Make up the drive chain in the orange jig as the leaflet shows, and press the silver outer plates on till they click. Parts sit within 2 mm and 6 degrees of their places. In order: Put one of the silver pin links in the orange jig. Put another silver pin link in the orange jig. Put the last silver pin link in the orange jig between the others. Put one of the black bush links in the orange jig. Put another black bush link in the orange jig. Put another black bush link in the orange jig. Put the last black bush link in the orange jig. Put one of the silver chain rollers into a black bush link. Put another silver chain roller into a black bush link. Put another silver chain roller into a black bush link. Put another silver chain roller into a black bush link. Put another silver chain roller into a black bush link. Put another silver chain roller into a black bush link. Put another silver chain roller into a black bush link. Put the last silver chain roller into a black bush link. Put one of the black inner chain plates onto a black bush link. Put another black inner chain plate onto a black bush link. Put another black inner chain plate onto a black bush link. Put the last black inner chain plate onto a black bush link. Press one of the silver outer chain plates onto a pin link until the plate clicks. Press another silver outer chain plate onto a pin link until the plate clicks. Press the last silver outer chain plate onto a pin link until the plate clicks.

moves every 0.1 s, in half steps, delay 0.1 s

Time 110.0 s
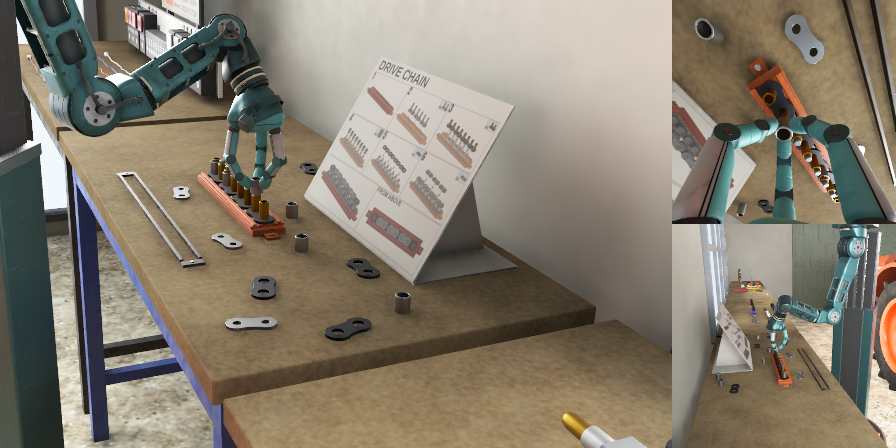C521 R470618613500600500419500559017t500483652i514508652m485509652e407580584

R500520500
R500526500
R500526500
R500524500
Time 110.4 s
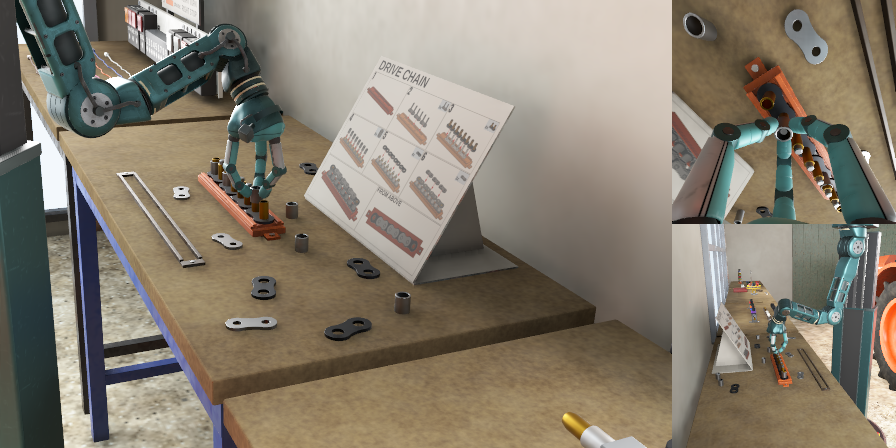C521 R470623613500600500419500559017t500483652i514508652m485509652e406581583

R500518500
R500512500
hold
Ri488493494m511492494
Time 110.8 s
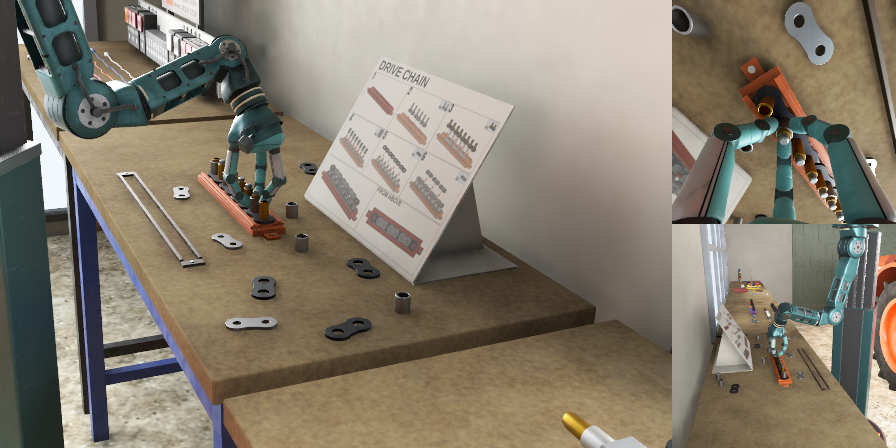C521 R470627613500600500419500559017t500483652i514508652m485509652e406581582

Rt500511495i487492493m513491493
R500502500498502500500t500512494i485491491m514490491
Rt500513494i484490491m515490491
Rm515490491
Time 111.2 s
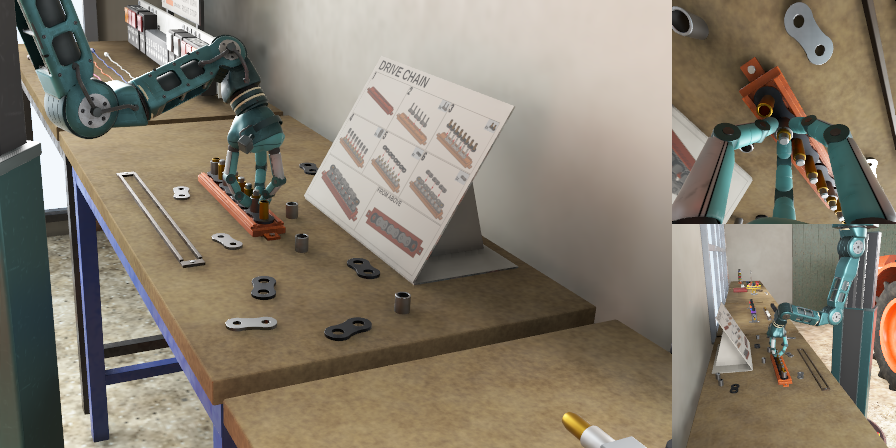C521 R470627613500600499419501559017t500483652i514508652m485509652e406581582

Rt500509496i488493494m511493494
Rt500503499i496497498m504497498
Rt500499500i501500500m499500500
R500500500t500499500i501501500
R500496500t500498500i501501500m499501500
R500486500t500498500i502501500m498501500
R500472500t500494500i506504500m495503500
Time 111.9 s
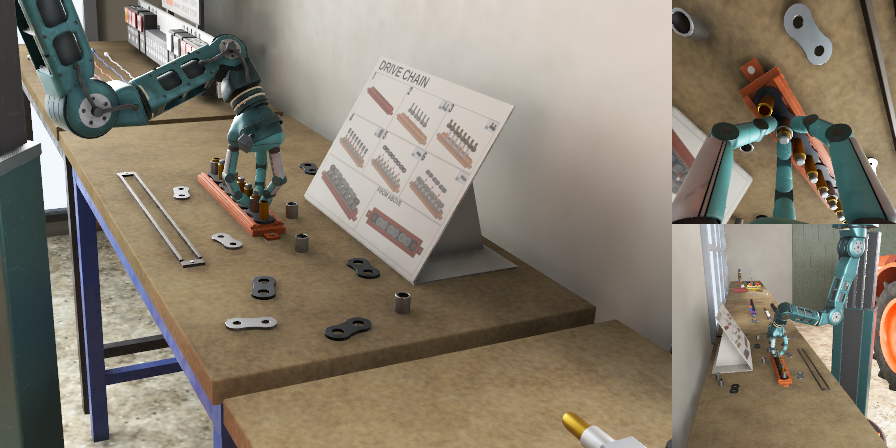C521 R470626613500600499419501559022t500481652i516509653m483510652e406581583

R505458493500502500500t500493500i507504500m494503500
R514452482500506500500
R528466460500514500500
R543488437500522500500
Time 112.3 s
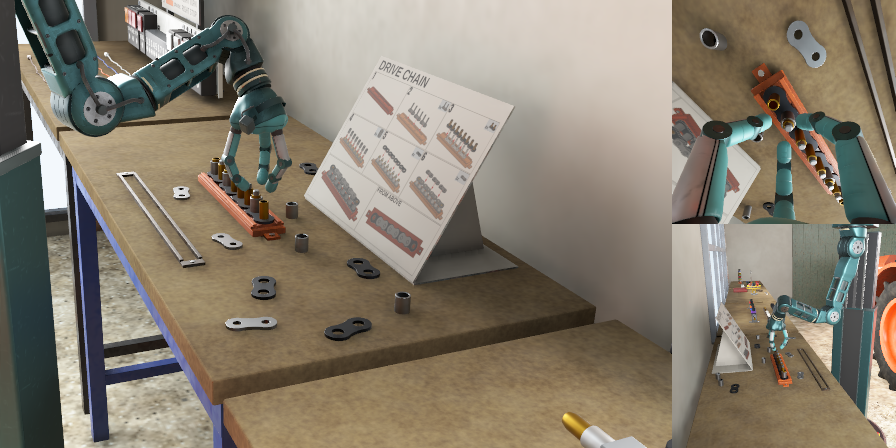C521 R472617610501600499422501562035t500474652i522513653m477513652e408580583

R552502428500526500500
R554508428500528500500
R550514428500526500500
R547520433500524500500
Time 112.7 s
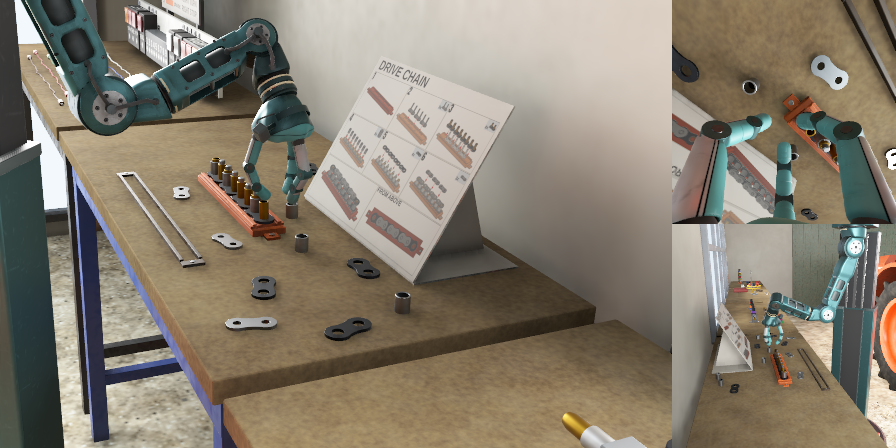C521 R483618595500600500435500576036t500474652i523513653m477513652e414579581

R539526446500520500500
R528530460500514500500
R515528478500508498500
R505524493
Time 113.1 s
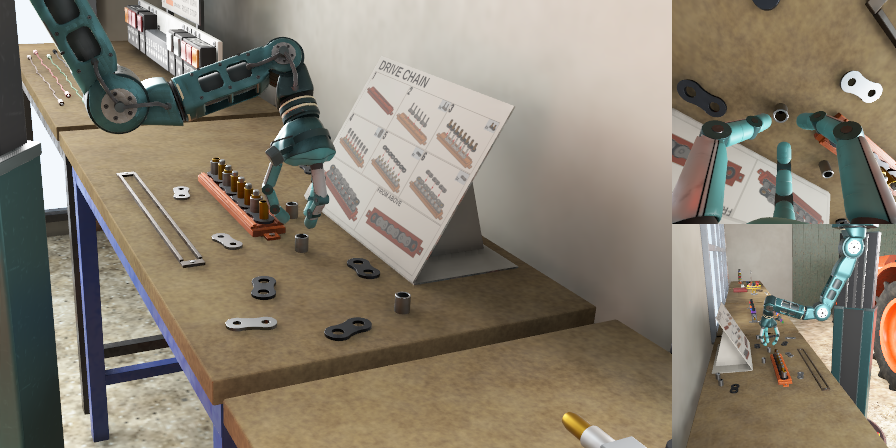C521 R491624584499600500446499584037t500474652i523513653m477513652e420577578

R498516500
hold
hold
hold
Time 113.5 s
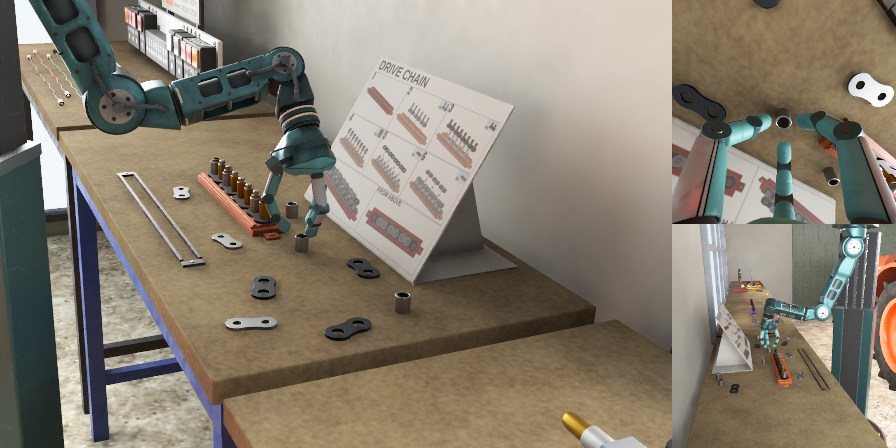C521 R491627584500600500446500584037t500474652i523513653m477513652e419577578

R500512498t500503500i497498499m502499500
R500524498t500505500i495497499m504498500
R500526498i495497500
R500518500t500505500i496498500m504498500
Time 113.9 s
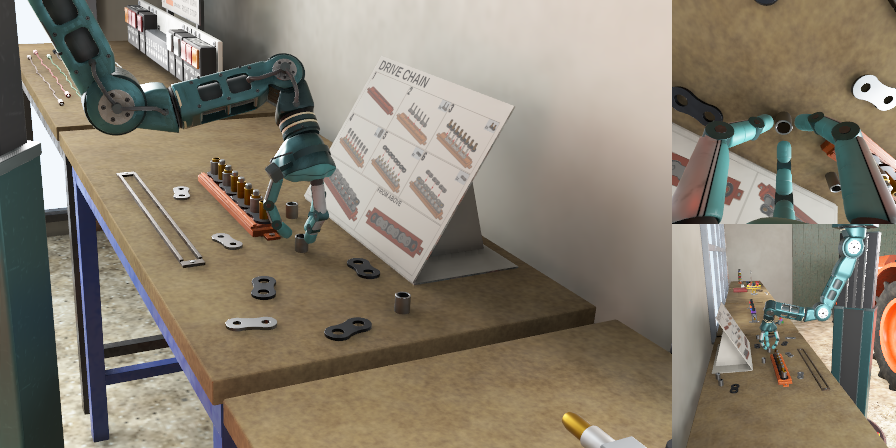C521 R491630583500600500446500584030t500477652i520511652m479512652e419578578

R500510500t500505500i496498500m504498500
Rt500505500i496498500m504498500
Rt500505500i496498500m504498500
Rt500499500i501500500m504498500
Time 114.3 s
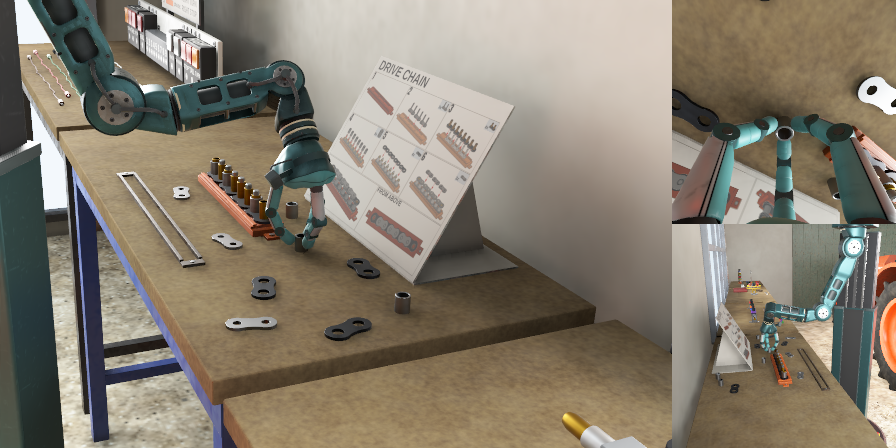C521 R491632583500600500446500584021t500482653i516509653m483510652e419578577

Rt500502499i497498498m502499499
Rt500508497i490494495m508495496
Rt500511495i487492493m510494494
R500498500i488493494
R500490500
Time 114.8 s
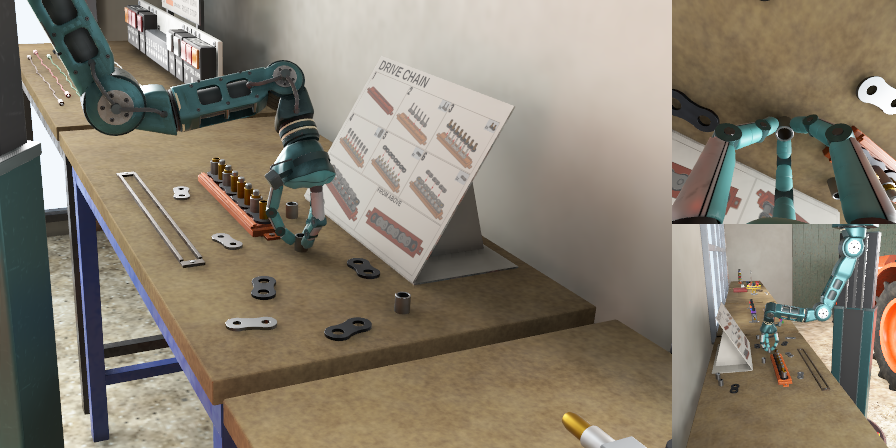C521 R491632583500600500446500584018t500484652i515509652m485509652e419578577

R500478500m510494495
R500466500
R500460500
R500474500
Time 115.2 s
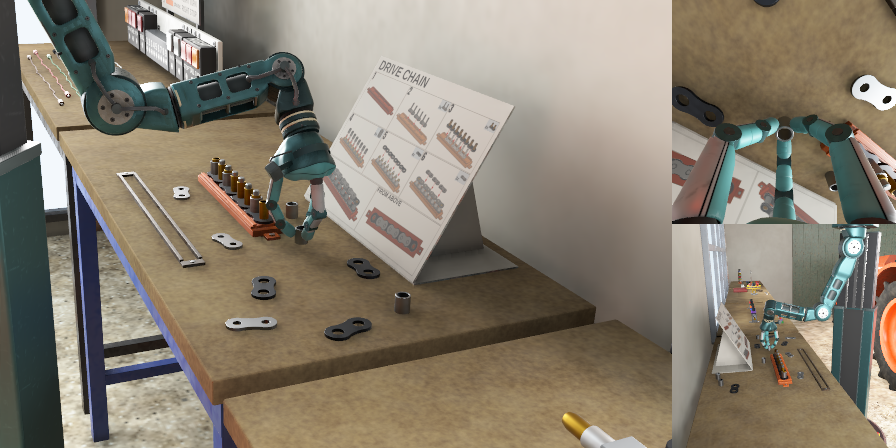C521 R491628583500600500446500584017t500484652i515509652m485509652e419578577

hold
R500500500
hold
R500498502
R494490511498498500500
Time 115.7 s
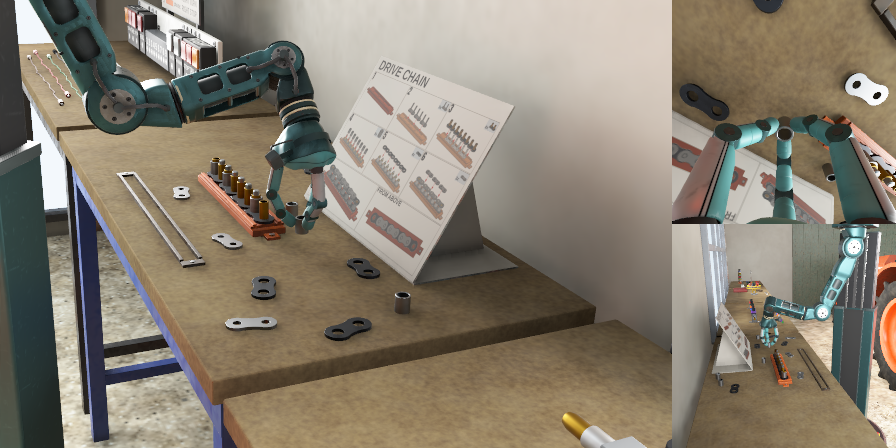C521 R491624583500600500446500584017t500484652i515509652m485509652e420577578

R485482522498492500500
R477478538498486500500
R471474551500482502500
R463472564500478502500
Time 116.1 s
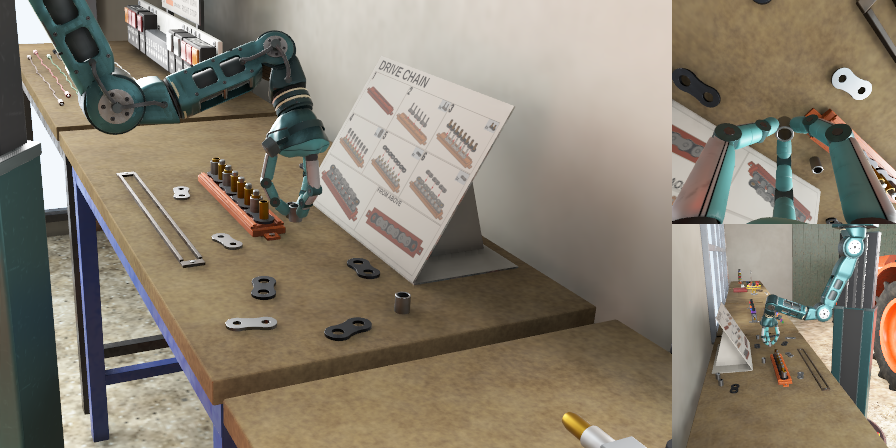C521 R487620589500600499440501580017t500484652i515509652m485509652e418578579

R458472571502476502500
R456476575502476502500
R454482575502478502500t500510495i487492493m512493493
R452486574500480502500t500509496i489493494m510494494
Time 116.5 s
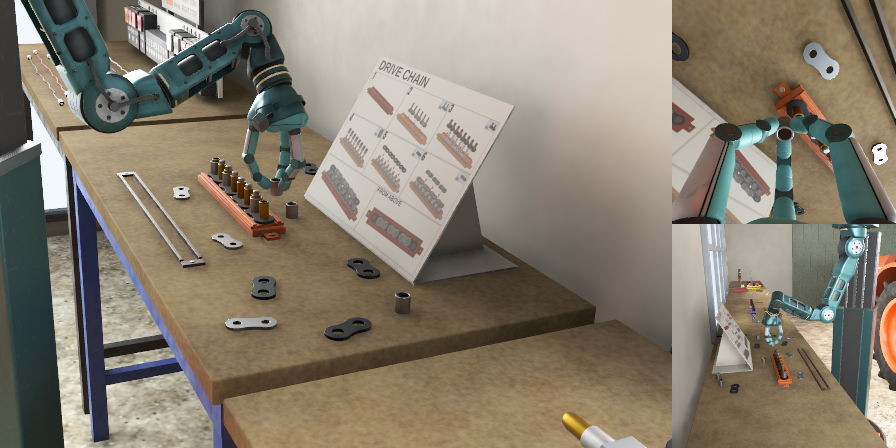C521 R478615605499600500427500568017t500484652i515509652m485509652e414579583

R451490570500484500500m510494495
R458498561500488500500
R466504547500490500500
R480512529
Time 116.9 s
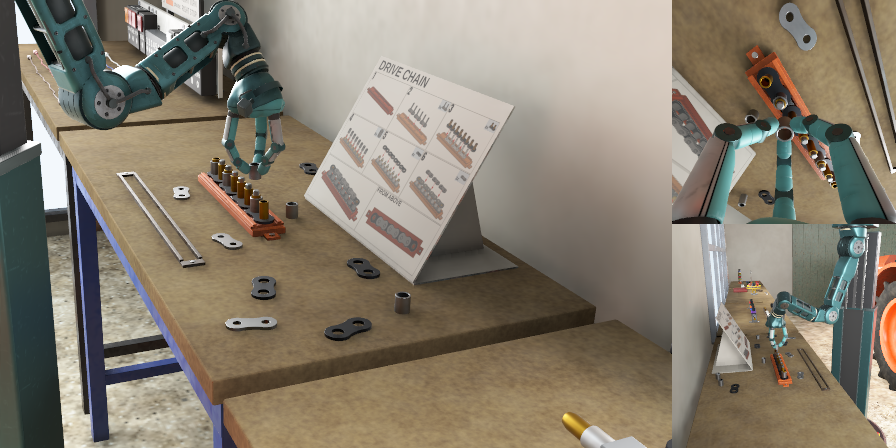C521 R468613619500600499420500559017t500484652i515509652m485509652e410579588

R490518512500498500500
R496514503
hold
hold
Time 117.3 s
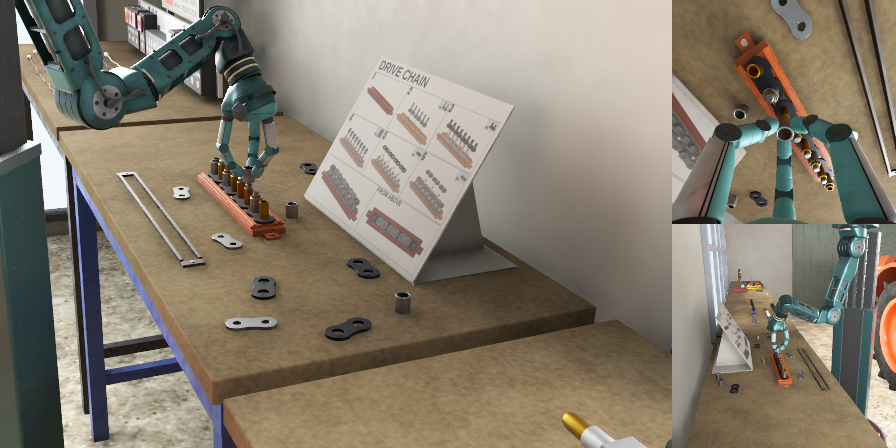C521 R466616622500600499419501558017t500484652i515509652m485509652e408579588

hold
R500504500500498500500
R500508500500496498500
R500510500
R500512500
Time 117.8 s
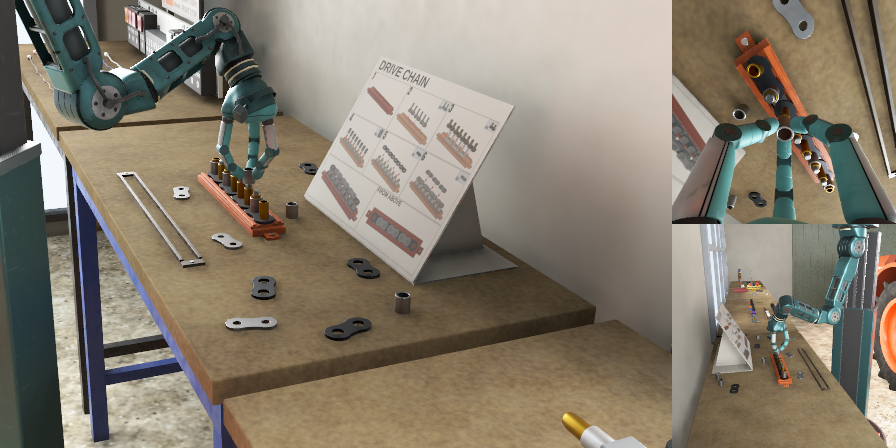C521 R466617622500600499418501557017t500484652i515509652m485509652e408579588

R500514500
R500516500
R500520500
R500526500
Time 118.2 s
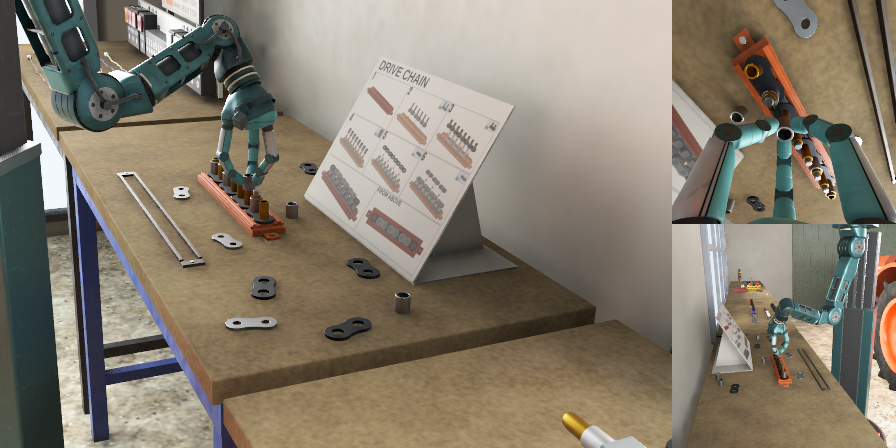C521 R466620622500600498418501557017t500484652i515509652m485509652e407580587

R500528500
R500524500
R500516500
R500510500
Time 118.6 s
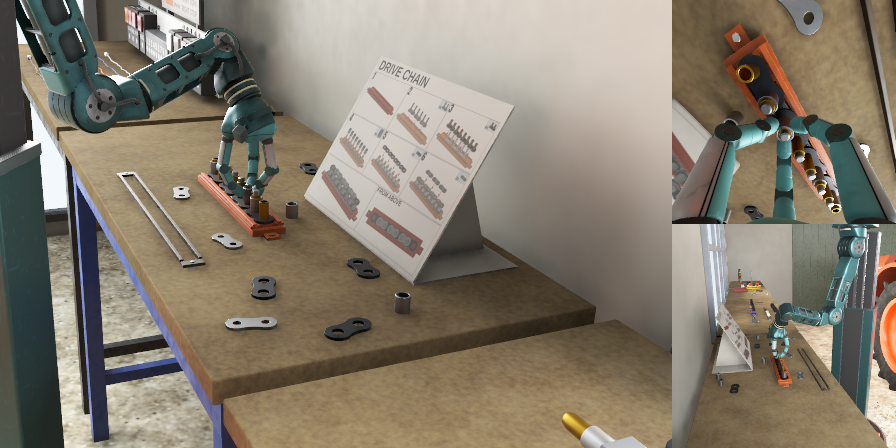C521 R466626622500600498418501557017t500484652i515509652m485509652e406580586

hold
R500502500
Rt500510496i488492494m512494494
Ri489492494m511494494
Rt500508497i491494496m509495496
Rt500502499i497498499m503498499
R500500500t500499500i501500500m499500500
Rt500499500m499501500
R500498500t500498500i501501500m498501500
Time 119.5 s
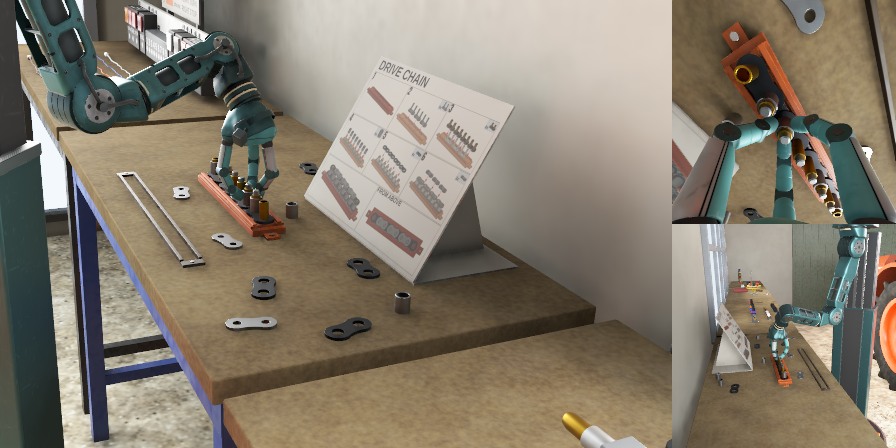C521 R466627622501600499418501557020t500483653i516509653m484509652e406580586

R500486500t500498500i502501500m498501500
R500470500t500493500i505503500m495503500
R504452499500498500500t500492500i506503500m494503500
R508446501500492500500i505503500
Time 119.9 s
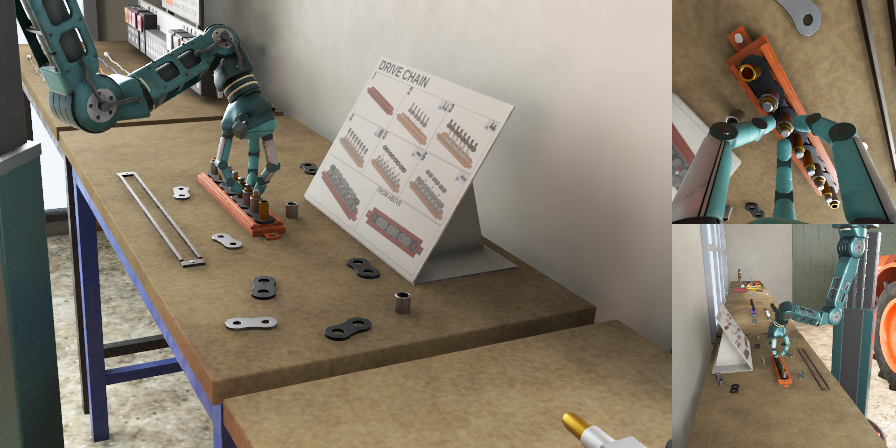C521 R466622622501600499417501556028t500478653i519511652m480511652e406580587

R524460501500476500500
R538482501500462502500
R546500499500456502500
R547512501500456500500
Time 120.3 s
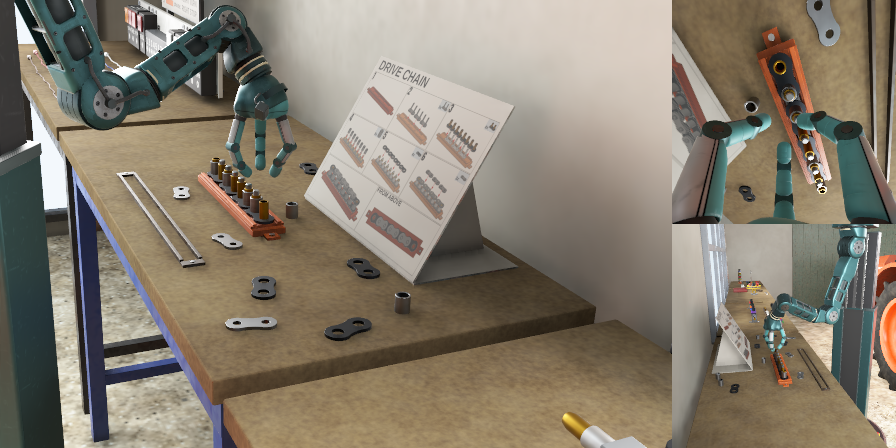C521 R472615622500600499408500538037t500473653i523513652m477513652e409579588

R547520501502456500500
R542526500502458500500
R536530499502464500500
R528534500502472500500
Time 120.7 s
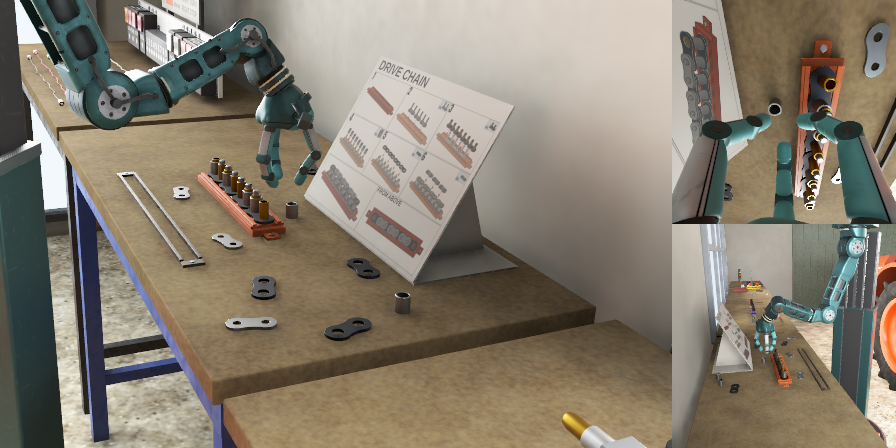C521 R482620622500600499400500507037t500473653i523513652m477513652e413578586

R516532500502484498500
R506526501500494498500
R500516500
hold
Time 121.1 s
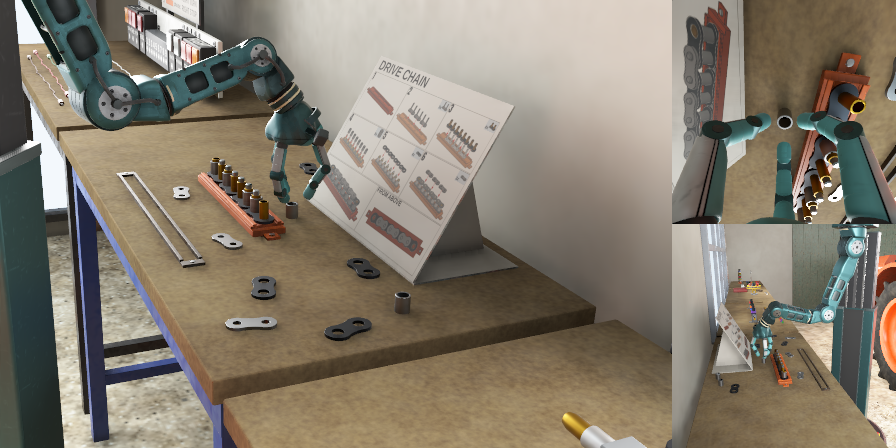C521 R485626622500600499400500496037t500473653i523513652m477513652e414578585

hold
hold
R500512498t500506500i496497500m503498501
R498524498502500500500
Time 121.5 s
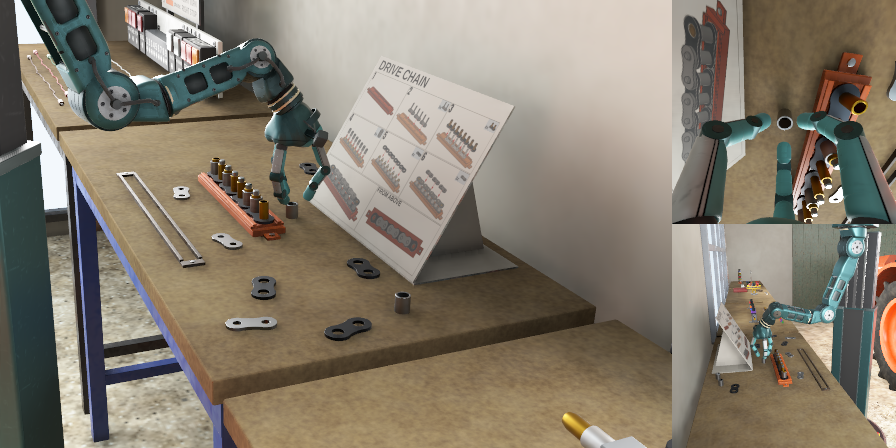C521 R485627622500600500400500496037t500473653i523513652m477513652e414578585

R498526498t500506500i496497500m504498500
R500518500t500506500i495497500m505497500
R500510500500500500500t500505500m505497500
R500502500t500506500i495497500m505497500
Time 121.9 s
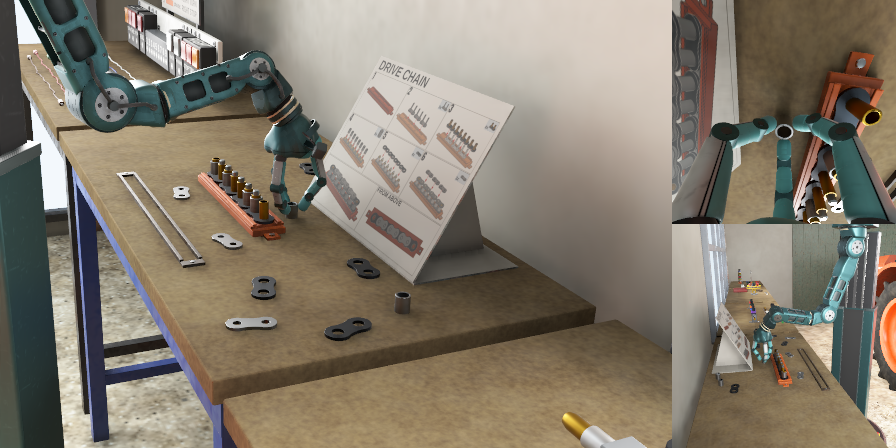C521 R485632622500600500400500496023t500482653i517510653m482511653e413579584

Rt500501500i499500500m505497500
Rt500503498i496498498m504498498
Rt500508496i490494494m510494494
Rt500513494i484491491m515492491
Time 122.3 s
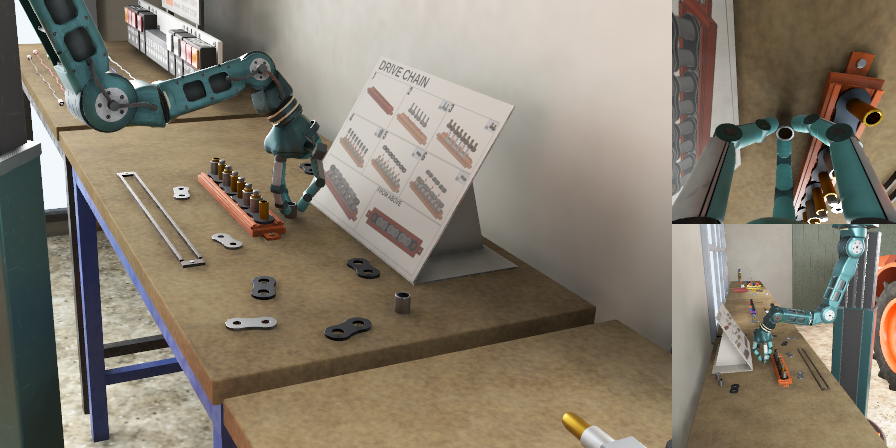C521 R485632622500600500400500496019t500484653i516509653m484509653e413579584

Rt500510496i488493494m512493494
R500498500t500509496
R500490500
R500480500
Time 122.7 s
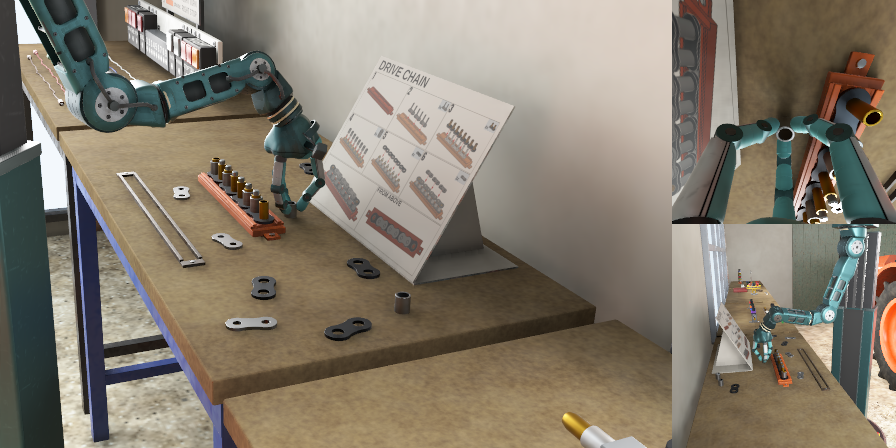C521 R485631622500600500400500496017t500485652i515509652m485509653e413579584

R500466500
R500462500
R500474500
hold
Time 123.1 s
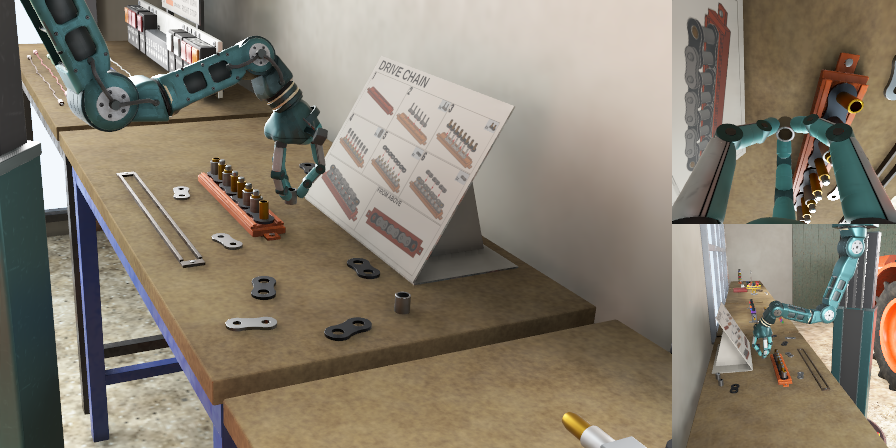C521 R485625622500600500400500496017t500485652i515509652m485509653e413578585

hold
R500500500
R498498500
R492488503500508500500
R483480507500516500500
R471476512500524500500
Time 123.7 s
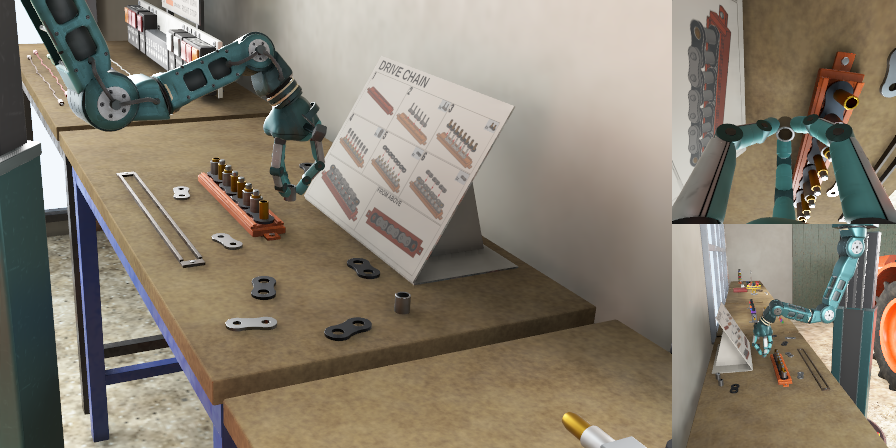C521 R484623622500600500400500499017t500485652i515509652m485509653e413578585

R462476514500530500500
R452474517498538500500
R446474520498544500500i488493494m513493493
R447476522500544500500t500511495i486492493m515492492
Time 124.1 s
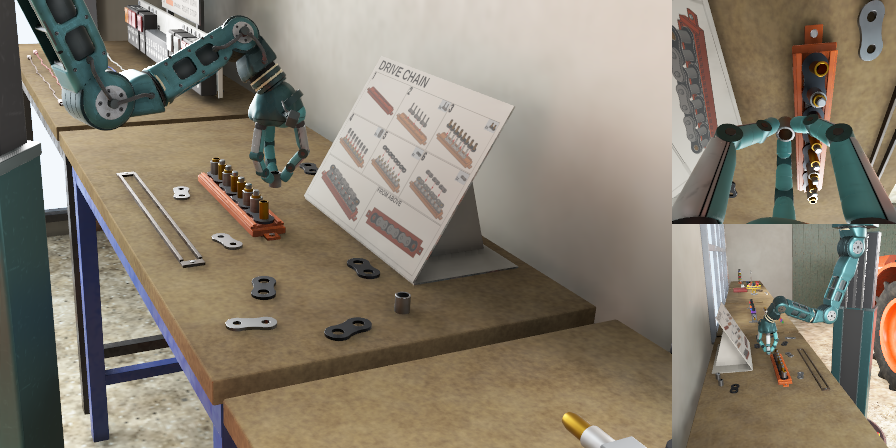C521 R476618625501600500402501521017t500485652i515509652m485509653e411579587

R449482522500542502500t500512494i484491492m516491491
R456488516498536502500i484491491m517491490
R466496513498530500500m517491490
R479508509500518500500t500512494
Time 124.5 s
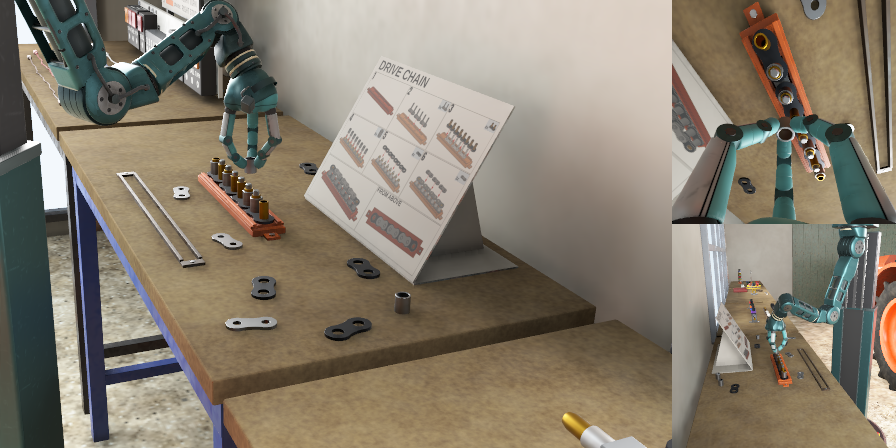C521 R465614629501600500414501550017t500485652i515509652m485509652e409578591

R490516503500508502500
R496514501
hold
R500500500500500500500
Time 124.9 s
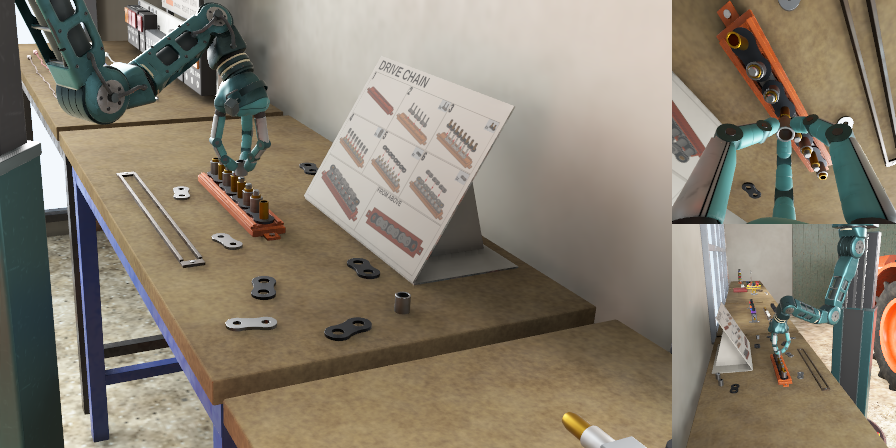C521 R462616630500600500419501558017t500485652i515509652m485509652e408578592

hold
hold
R502502500500498500500
R502506500498496500500
R500510500
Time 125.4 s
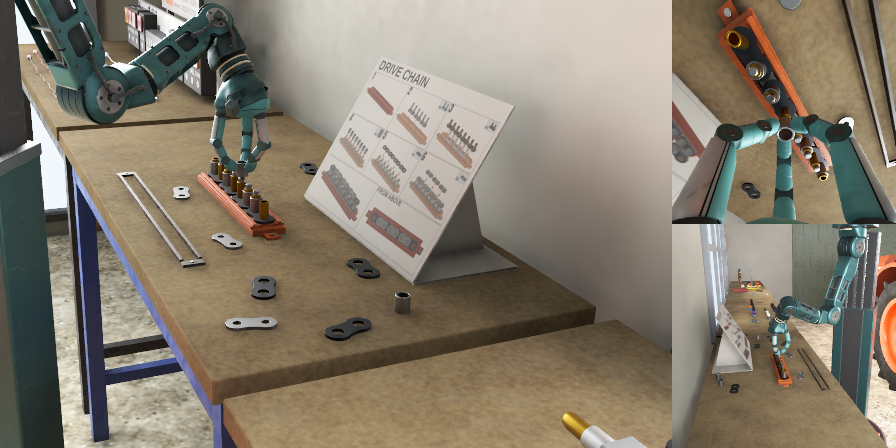C521 R463616630500600499418501557017t500485652i515509652m485509652e408578592

R500512500
R500514500
R500514500
R500520500
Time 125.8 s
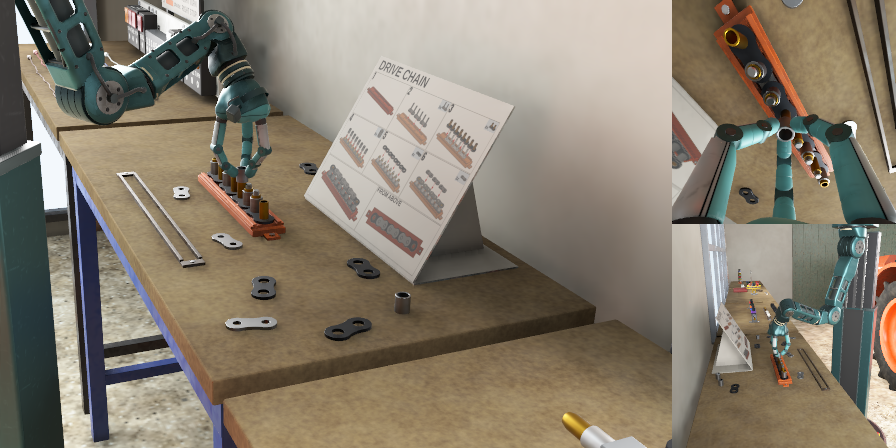C521 R463619630500600499418501557017t500485652i515509652m485509652e407578592

R500526500
R500528500
R500524500
R500516500
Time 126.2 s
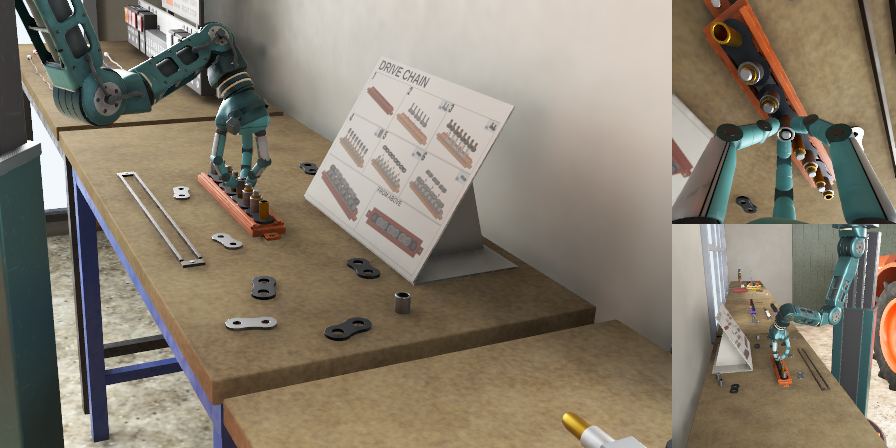C521 R463625630500600499418501557017t500485652i515509652m485509652e407579591

R500510500
hold
hold
hold
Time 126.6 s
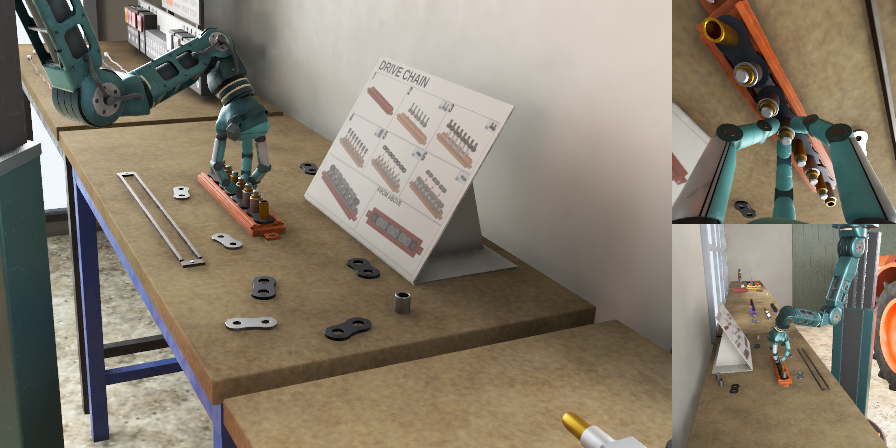C521 R463627630500600499418501557018t500485652i515509652m485509652e406579591

Rt500506497i492495496m509496496
R500498500t500499500i499500500m501500500
Ri501500500m499500500
R500494500t500499500i501501500m499501500
R500480500t500498499i501501499m499501499
R502466498i502501499m498501499
R510458484t500491500i507504500m493504500
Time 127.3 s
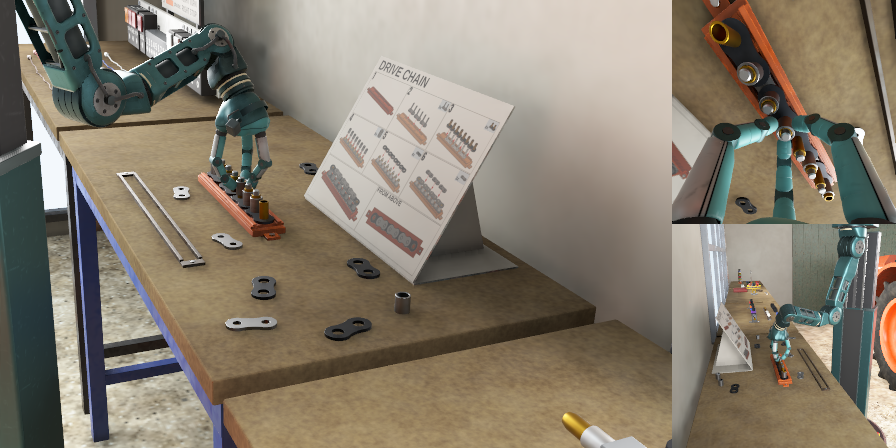C521 R463624630500600499418501557022t500482652i517510652m483510652e407579591

R523458466500498500500i506503500m494503500
R540472440
R553490418500498500500i501501500
R560498409500496500500t500499500
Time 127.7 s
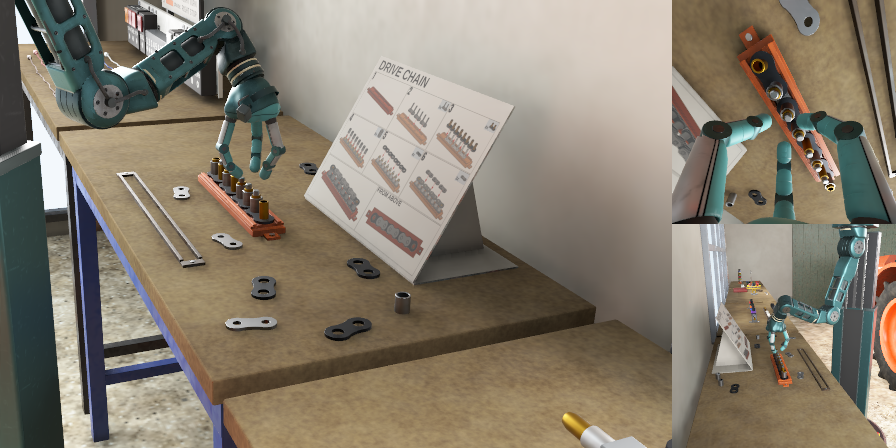C521 R469616621500600499417501556036t500474652i523513652m477513652e408579589

R560498409500496500500
R560500411
R560502411500498498500
R558502411500496498500
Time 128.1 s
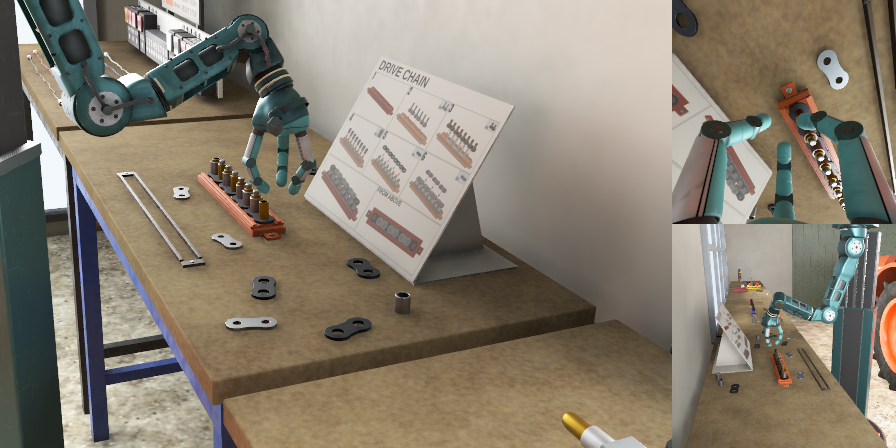C521 R482616601500600500416500554037t500473652i523513652m477513652e412580581

R558502409
R560502409500498500500
R560504411500496500500
R560504411
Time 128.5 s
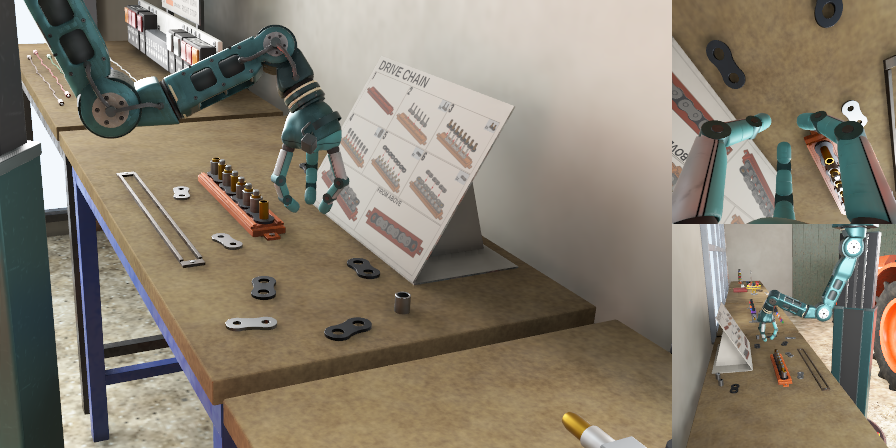C521 R495617581499600500414500552037t500473652i523513652m477513652e418578575

R560504411500498498500
R558506411500496498500
R558506411
R558508411500498498500
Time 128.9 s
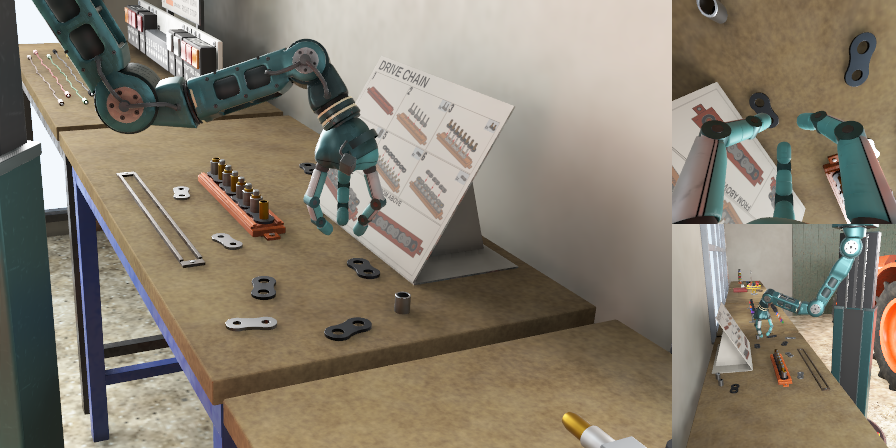C521 R508618561500600500413499549037t500473652i523513652m477513652e427574569

R560510411500498498500
R558512411500496500500
R554512415
R546514429498498498500
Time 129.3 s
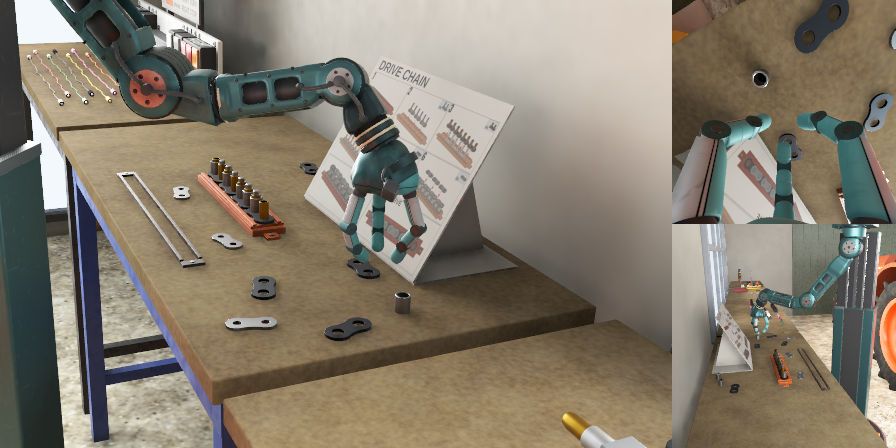C521 R521621541499600501412499547037t500473652i523513652m477513652e439566560

R536518444
R524522468500498498500
R510524486
R502516498
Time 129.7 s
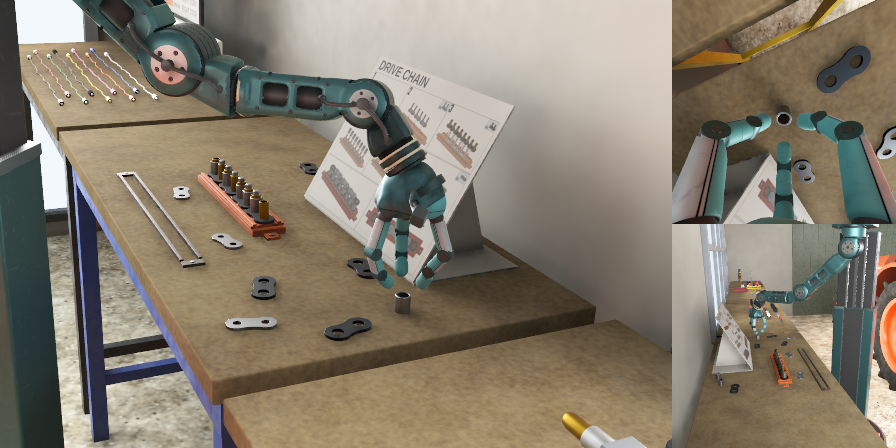C521 R528625531499600501411499546037t500473652i523513652m477513652e449557553

hold
hold
R500512500t500502500i498499500m502499500
R498526500t500505500i496498500m504498500
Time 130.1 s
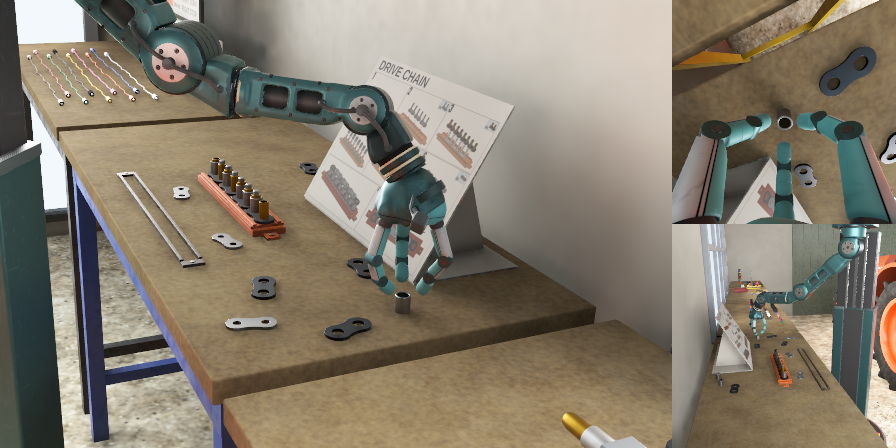C521 R528627531500600500411500546037t500473652i523513652m477513652e449556553

R498526500
R500518500t500505500i496498500m504498500
R500508500t500505500i496498500m504498500
Rt500505500i496498500m504498500
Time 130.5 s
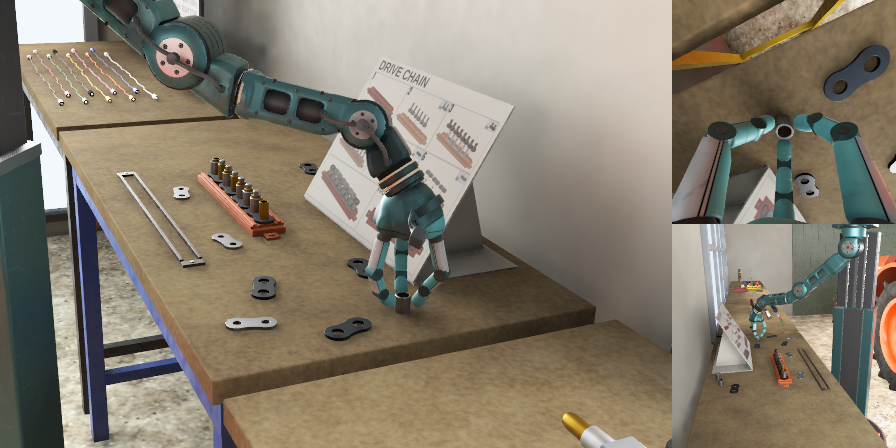C521 R528632531500600500411500546026t500479652i519511652m481511652e451554552

Rt500505500i496498500m504498500
R500500500t500505500i496498500m504498500
Rt500499500i501500500m504498500
Rt500503498i495497498m504498498
Rt500509495i489494494m510494494
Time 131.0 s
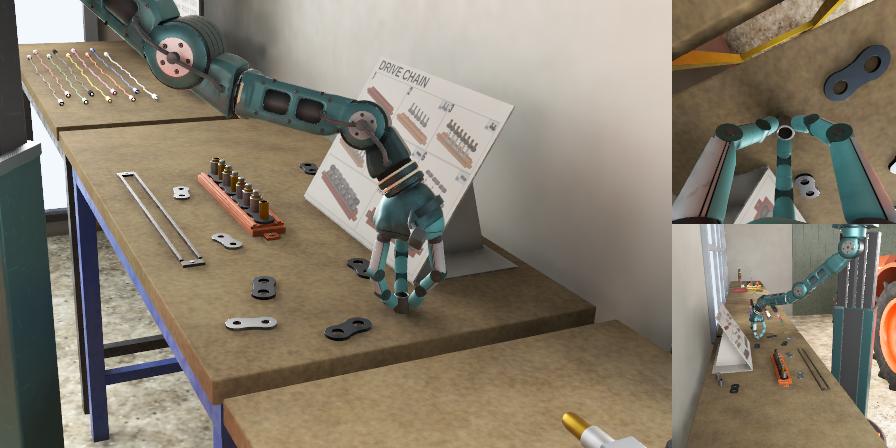C521 R528632531500600500411500546020t500482653i517510653m485509653e451554552

R500500500t500511495i487492493m510494494
R500490500i488493494
R500478500t500509496
R500468500
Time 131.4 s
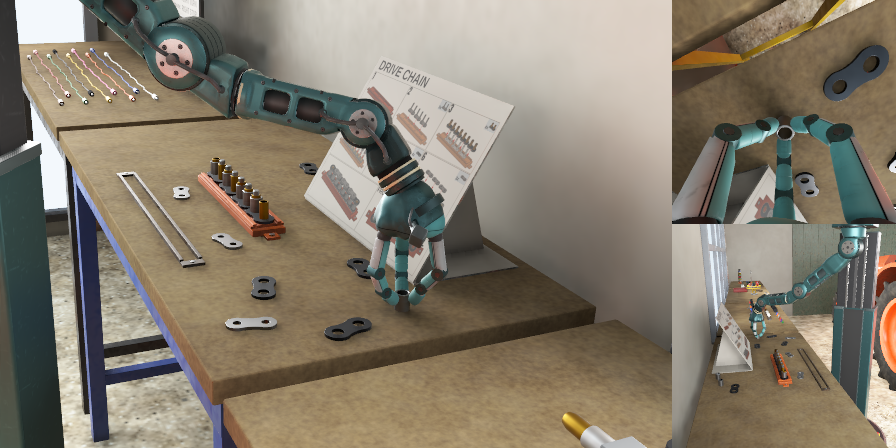C521 R528630531500600500411500546017t500484652i516509652m486508652e451554553

R498462500
R498474500
R500490500
hold
